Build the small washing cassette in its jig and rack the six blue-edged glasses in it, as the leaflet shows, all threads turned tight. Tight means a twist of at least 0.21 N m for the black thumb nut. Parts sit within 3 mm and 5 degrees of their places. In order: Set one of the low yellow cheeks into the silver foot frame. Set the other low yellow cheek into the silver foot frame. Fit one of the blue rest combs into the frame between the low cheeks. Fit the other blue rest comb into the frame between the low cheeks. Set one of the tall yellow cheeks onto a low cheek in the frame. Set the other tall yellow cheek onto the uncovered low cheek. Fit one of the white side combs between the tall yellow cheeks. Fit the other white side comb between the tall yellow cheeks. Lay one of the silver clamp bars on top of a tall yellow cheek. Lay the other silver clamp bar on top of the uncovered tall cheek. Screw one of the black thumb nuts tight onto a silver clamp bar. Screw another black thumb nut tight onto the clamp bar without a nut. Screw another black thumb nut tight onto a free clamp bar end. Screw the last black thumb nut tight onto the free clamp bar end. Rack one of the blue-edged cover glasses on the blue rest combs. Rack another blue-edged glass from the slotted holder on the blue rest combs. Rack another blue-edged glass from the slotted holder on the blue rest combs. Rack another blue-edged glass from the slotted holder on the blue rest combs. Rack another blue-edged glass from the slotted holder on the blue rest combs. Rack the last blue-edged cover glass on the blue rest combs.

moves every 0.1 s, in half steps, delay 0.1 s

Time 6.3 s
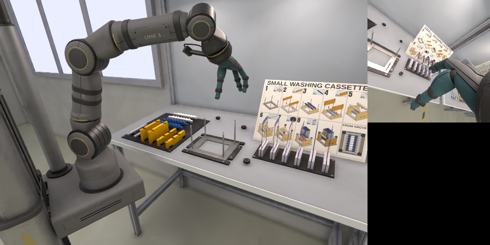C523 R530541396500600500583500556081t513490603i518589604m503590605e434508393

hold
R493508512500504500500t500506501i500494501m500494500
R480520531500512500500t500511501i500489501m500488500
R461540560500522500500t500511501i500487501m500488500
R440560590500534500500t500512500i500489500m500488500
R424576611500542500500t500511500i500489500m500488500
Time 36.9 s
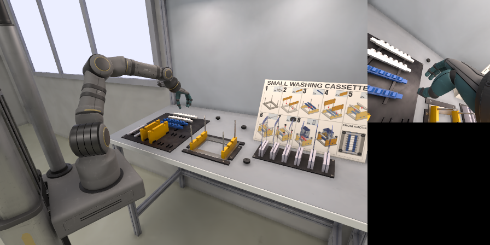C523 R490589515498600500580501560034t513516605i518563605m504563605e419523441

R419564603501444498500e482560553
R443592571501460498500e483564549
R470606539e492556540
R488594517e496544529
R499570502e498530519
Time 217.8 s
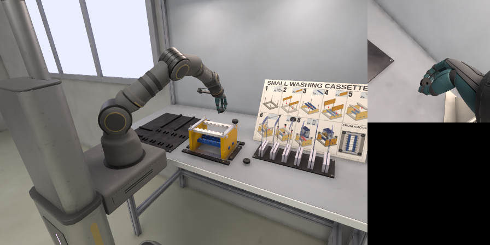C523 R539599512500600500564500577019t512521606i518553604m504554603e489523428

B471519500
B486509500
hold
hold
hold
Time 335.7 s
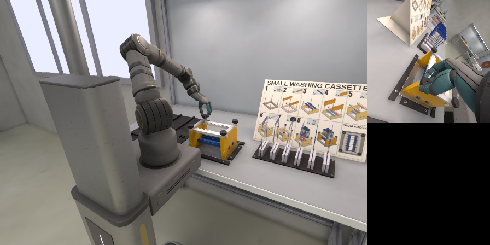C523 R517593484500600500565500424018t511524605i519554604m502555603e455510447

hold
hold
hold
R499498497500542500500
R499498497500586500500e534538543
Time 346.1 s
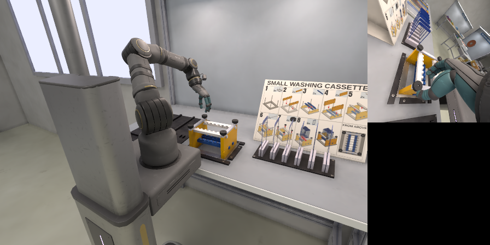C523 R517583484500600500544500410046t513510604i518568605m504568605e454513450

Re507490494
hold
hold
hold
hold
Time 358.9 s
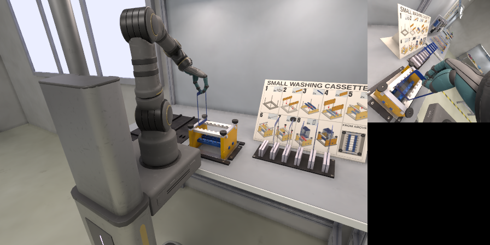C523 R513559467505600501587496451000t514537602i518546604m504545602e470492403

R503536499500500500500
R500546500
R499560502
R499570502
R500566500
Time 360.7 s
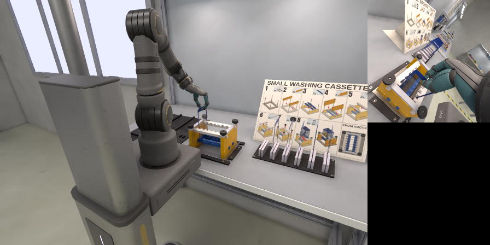C523 R513577467507600501587495451000t514535603i518547604m504547602e472493411

R555442478499502502500t500498500i500502500m500502500
R598450459t500495501i500502501m500502502
R637472443498504504500t499494501i500503501m499503502
R660494436500506504500t499494501m499503502
R670510429498506504500t499495501i499502501m499503502
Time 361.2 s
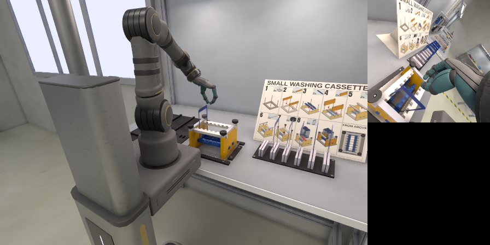C523 R524569462505600501587496450008t514530603i518551605m504550603e471492406

R674520429500506504500
R675522427499506502500i500501500m500502501
R677522428501506503500i500501500
R675522427499506502500
R670522429499506502500
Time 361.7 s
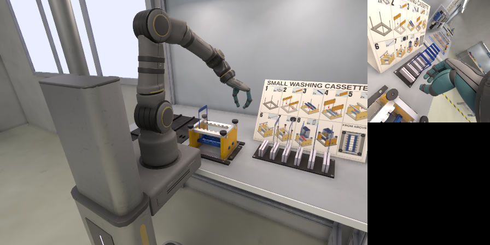C523 R556572449502600500584499447015t513526604i518553605m503553605e478493413

R651528436499504502500
R624532449
R582536466500502500500
R545534482
R518526493
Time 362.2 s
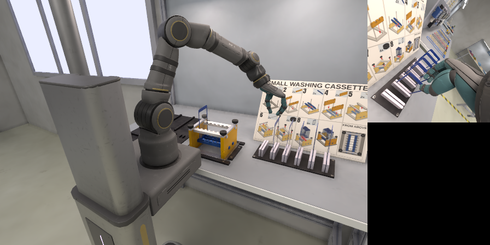C523 R583577438500600500583500444016t513526604i518554605m504554605e493499424

R507518499
hold
hold
hold
hold
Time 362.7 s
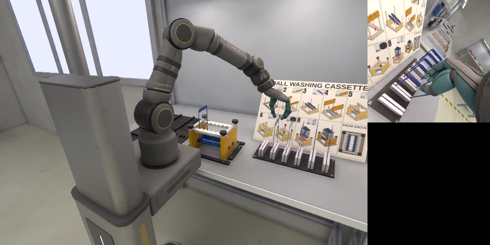C523 R586581437500600500583500444016t513526604i518554605m504554605e495501425

R500514500e500504511
R498528499
R498534499
R500530500
R500520500
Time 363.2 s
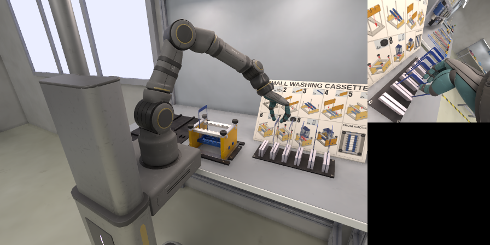C523 R585584436500600500583500444016t513526604i518554605m504554605e496502427

hold
hold
hold
hold
Rt500506499i500494498m500494497
Rt500508498
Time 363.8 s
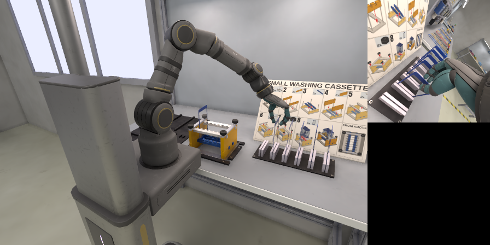C523 R585586436500600500583500444015t513526604i518553605m504553605e496502428

Rt501508498i500494498m500494497
Rt501508498i500495498m500496498
Rt501506499i500496499m500496499
Rt501506499i500496499m500496499
Rt500506498
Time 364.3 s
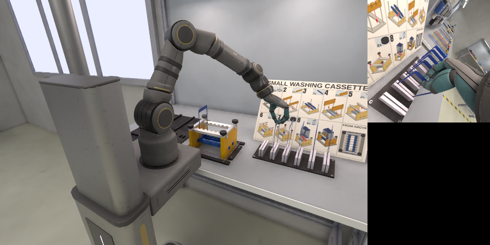C523 R585586436500600500583500444000t514535603i518546603m503546602e496502428

Rm501496498
Ri500496499m501496498
Ri499496499m501495498
Ri499495498m500495497
Ri499494498
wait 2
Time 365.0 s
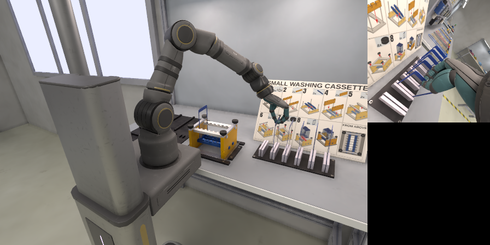C523 R585586437500600500583500444000t514534603i517544603m504544601e496502428

R502482501
R502462501
R502442501
R501434498
R500442500
R500456500
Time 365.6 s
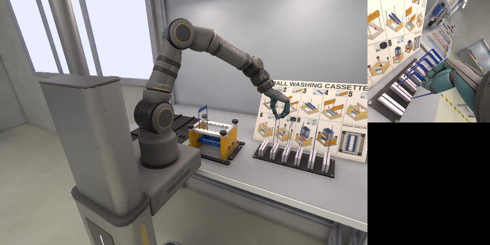C523 R585579437500600500583500444000t514534603i517544603m504544601e494501426

R500472500
hold
hold
hold
hold
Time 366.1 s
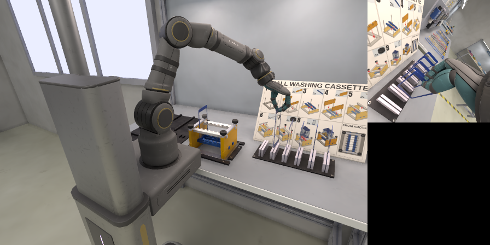C523 R585574436500600500583500444000t514534603i517544603m504543601e493499424

R499476502
R495450502
R476414509
R452392521503498499500
R415396536
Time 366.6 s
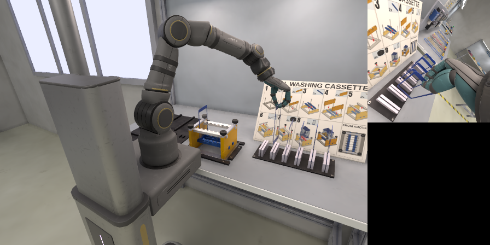C523 R584568437500600500583500444000t514534603i517544603m504543601e491498422

R383416546503496499500
R359444555504496502500
R346462560504496502500
R341474562504496502500
R340478564503496499500
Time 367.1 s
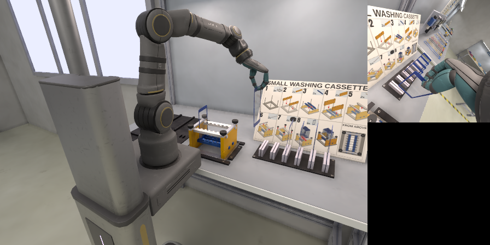C523 R563553445501600502584501446000t514534603i517544603m504543601e477493410

R338480563503494499500
R338482563
R341486561504496502500
R351494558504496502500
R388522543
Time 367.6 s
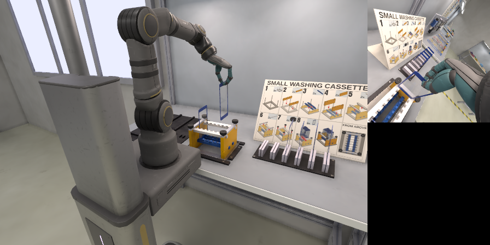C523 R533549458502600504586501449000t514534603i517544603m504543601e470493399

R429550528
R466560514
R489552506
R497532503
R502518501
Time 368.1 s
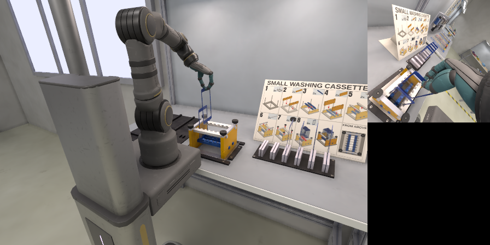C523 R518555464502600506586501450000t514534603i517544603m504543601e469493399

hold
hold
hold
hold
hold
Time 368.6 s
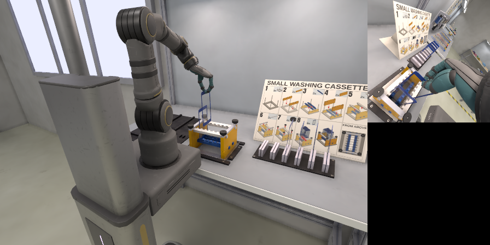C523 R518558464501600506586502450000t514534603i517544603m504543601e469493400

R502506501504500502500
R503514499
R503520499506500502500
R503524499
R503530499
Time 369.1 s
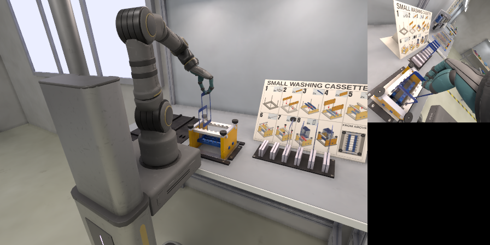C523 R518559464501600507586503450000t514534603i517544603m504543601e469493399

R503536499
R503550499
R503562499501500503500
R503566499
R503560499
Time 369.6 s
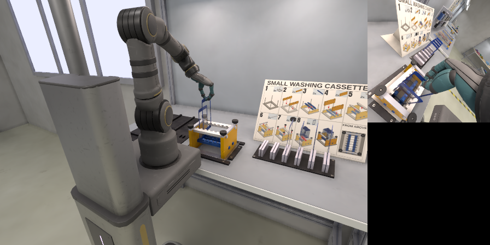C523 R518567464500600508586504450000t514534603i517544603m504543601e469492401

R503548499500500500500
R500536500
R498524504499500497500
R496514505498500495500
hold
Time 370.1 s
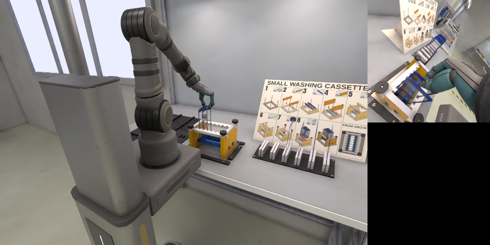C523 R518576463500600509586505450000t514534603i517544603m504543601e471492405

hold
R499502502498500499500
hold
hold
hold
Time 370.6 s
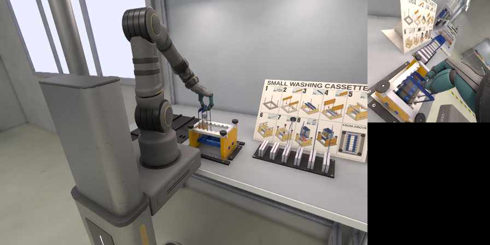C523 R517577464502600507586502450000t514534603i517544603m504543601e471492406

Rt500505498i500496498m500497499
Rt500502500i500499500m500499500
Rt500499500i500501500m500501500
R503496499t500499500i500502500m500502500
R508478497t500498500i500502500m500502500
R521460492t500498500i500502500m500503500
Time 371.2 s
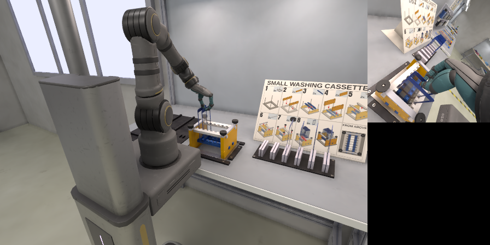C523 R517577464502600507586502450000t514532603i518545603m504545601e471492406

R555456478499502502500i500502500m500502500
R593466461497502501500t500496500i500504501m500504502
R628486446496504500500t500496501i500505501m500505503
R647498437496504500500t499496501i500505501m499505503
R655508433496504500500m499504502
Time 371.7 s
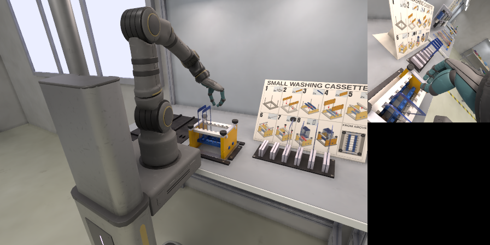C523 R531571458501600506586502449010t513528604i518550604m504550603e471492404

R657510432496504500500i500502501
R660512431t500499500
R660512431496504500500t500499500
R660512431496504498500
R660512431496504498500
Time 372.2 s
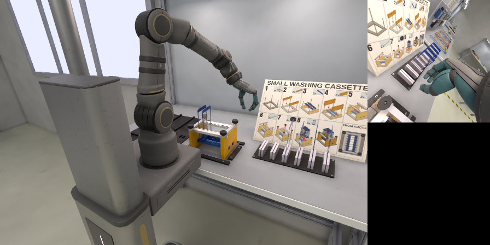C523 R561573445500600503584502446015t513526604i518553605m503553605e478493412

R657512432496504498500
R650512434496504498500
R628520444496502498500
R601526456496502498500
R566530474
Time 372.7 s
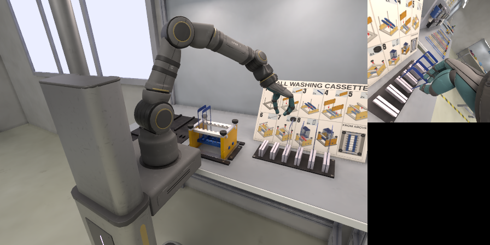C523 R589576433500600501583501444015t513526604i518553605m503553605e494499422

R534530486
R514524497
hold
R502508501
hold
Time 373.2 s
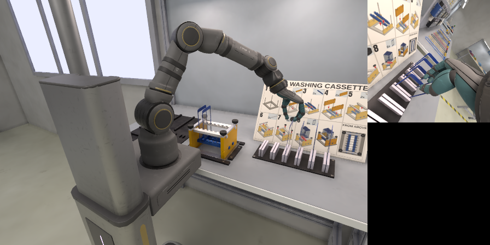C523 R595580430500600500583500444015t513526604i518553605m503553605e501504425

hold
R500500500
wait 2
R501512498
R503526497
R504534495
R503532497
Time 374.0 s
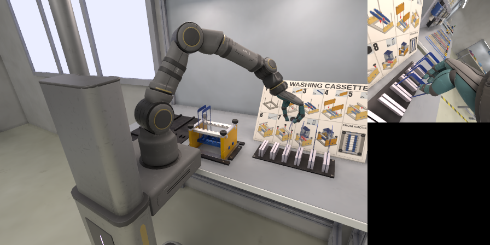C523 R595583430500600500583500444015t513526604i518553605m503553605e502504425

hold
R500510500
hold
hold
hold
Rt500503500i500497500m500497500
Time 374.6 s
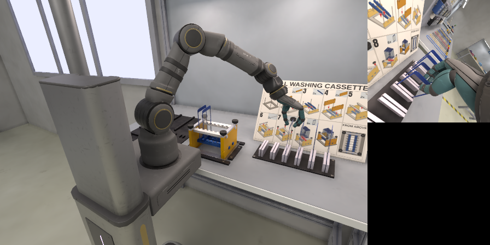C523 R595586430500600500583500444015t513526604i518553605m503553605e503505426

Rt501509498i500494498m500494497
Ri500494498
Rt501509498i500494498m501495497
Rt501507498i500495498m501496499
Rt501507498i500495498m500496499
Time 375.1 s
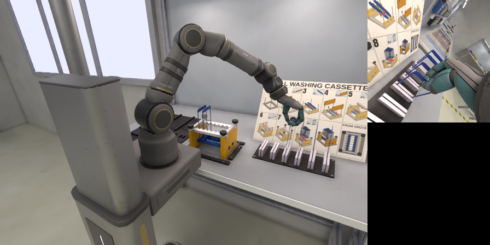C523 R595586430500600500583500444000t514535603i518546603m504547602e503505426

Rt501508498i500495498
Ri500495498m500496499
hold
Rt501507497i499494498m500495498
Rm500495497
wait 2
R500482500
R500462500
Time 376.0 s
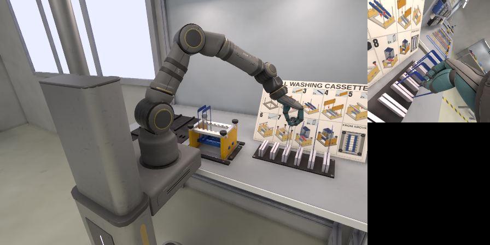C523 R595586430500600500583500444000t514535603i518544603m503544602e503505426

R500442500
R500434500
R500442500
R500454500
hold
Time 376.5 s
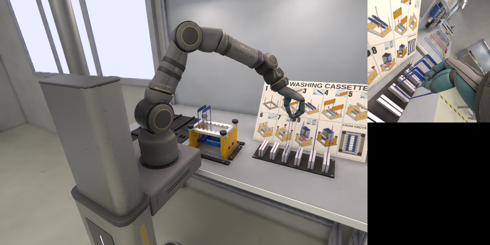C523 R595577430501600500583500444000t514535603i518545603m503544601e500503424

R502486501
hold
hold
hold
R495474502
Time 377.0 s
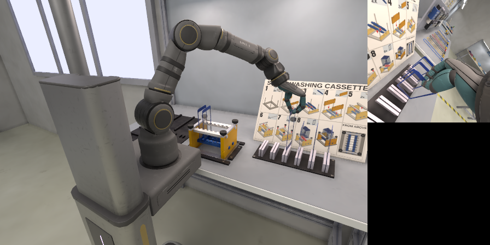C523 R595574430500600500583500444000t514535603i518545603m503544601e500502423

R482452507
R447432523502498501500
R407430541502496501500
R372434554504494502500
R351442563502494501500
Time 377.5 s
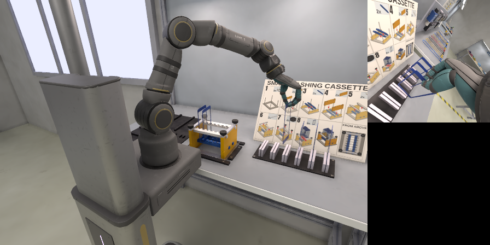C523 R589566432500600501583500444000t514535603i518545603m503543601e494499421

R342446565504494502500
R339448566502494501500
R339448566504494502500
R339450566501492503500
R339450566503492503500
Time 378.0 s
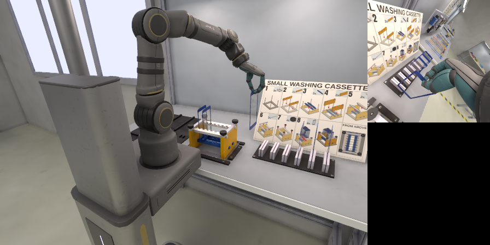C523 R560555445501600503585501448000t514535603i518545603m503543601e475493407

R339452566
R344464566504494502500
R357484561502494501500
R393522546
R436558527
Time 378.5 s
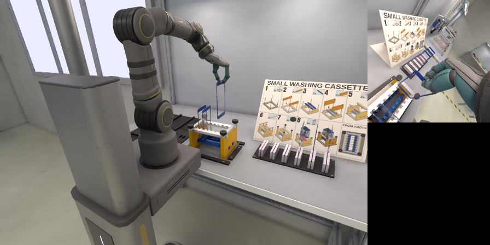C523 R530547458500600505588502452000t514535603i518545603m503543601e467493397

R473566512
R491556505
R499534502
R502520501
hold
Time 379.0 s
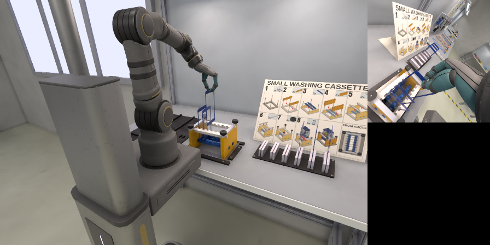C523 R522557461500600505588502453000t514535603i518545603m503543601e467493398

hold
hold
hold
hold
R503508499502498501500
R503516499
